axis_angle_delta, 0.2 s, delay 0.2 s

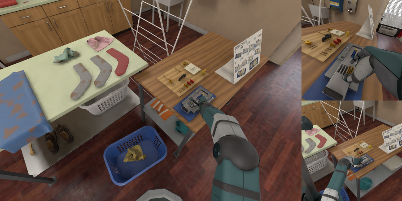R 288 729 62, -29 39 -87, 80 60 0, 29, tips 15 17 124, 15 77 125, 7 44 74. Base. Head 85 55. Camera -53 246 825, 5 57 -82, 100 -9 0

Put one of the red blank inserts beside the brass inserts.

position: -5.1 -0.6 2.8; rotation: 0.11 0.04 0.99 3.4; gripper: 2.9; thumb: 0.0 -0.1 0.0; index: 0.0 0.1 0.0; middle: -0.1 0.0 0.0
base: 0.0 0.0 0.0
head: -0.1 0.0
